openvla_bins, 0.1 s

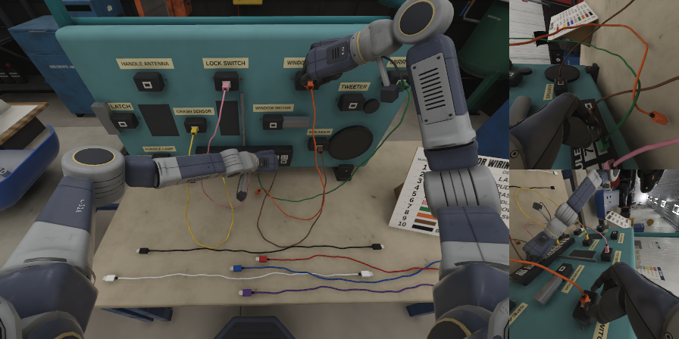R 151 -227 533, -1 -6 100, -100 6 -1, 11, tips 15 28 124, 15 66 126, 6 43 74, -10 40 66, -21 39 59. L 43 -15 789, -1 -6 100, -100 2 -1, 0, tips 14 -39 124, 17 -50 125, 7 -44 72, -10 -40 64, -21 -39 58. Base. Head 0 48. Camera 710, 0 -67 -75

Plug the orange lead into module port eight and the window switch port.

128 128 128 128 128 128 30 128 128 128 128 128 128 128 128 128 128 128 128 128 128 128 128 128 127 128 128 128 0 128 127 127 128 129 128 128 128 127 128 127 127 128 127 127 128 128 128 128 128
